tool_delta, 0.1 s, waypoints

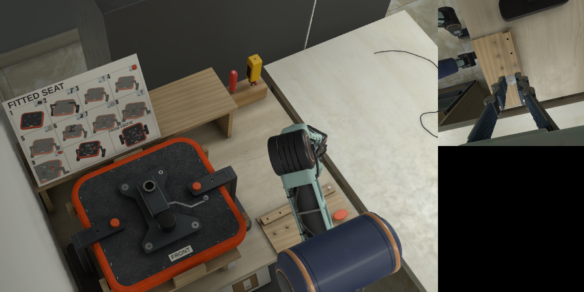R 303 1669 911, 0 100 0, -47 0 88, 21. Base. Camera 1865, 3 84 54, 100 -3 0

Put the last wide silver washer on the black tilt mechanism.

R569543442500500500491 B500500500
